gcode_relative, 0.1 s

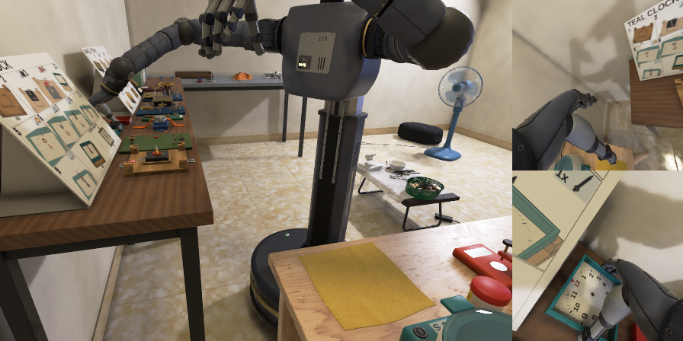R 610 -504 878, 0 0 -100, 81 -59 0, 96, tips 17 -23 117, 21 117 117, 4 117 119, -12 117 117, -28 109 99. L 590 156 1153, 0 0 -100, -100 0 0, 96, tips 15 12 123, 21 -106 124, 4 -106 125, -13 -107 122, -28 -104 102. Base. Camera 946 544 1166, -67 -63 -40, -69 72 2

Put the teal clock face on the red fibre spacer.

T1 G91 G1 X-0.2 Y-0.2 Z5.1
T1 M100 (thumb) -1.1 -0.8 0.5
